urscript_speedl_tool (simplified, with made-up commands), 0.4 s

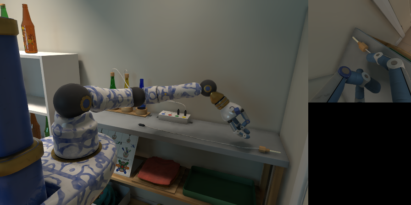R 408 349 780, 69 67 -29, -59 75 31, 36, tips 0 28 102, 22 12 147, -21 13 146. Base. Camera 424, 1 28 96, 100 -2 0

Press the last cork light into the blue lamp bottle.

speedl(in_tool([0.009, -0.010, 0.034, 0.00, 0.03, -0.02]), a=5)
rq_move(191)
set_thumb([0.000, 0.000, 0.000])
set_index([0.000, 0.000, 0.000])
set_middle([0.000, 0.000, 0.000])
set_base([0.000, 0.000, 0.000])
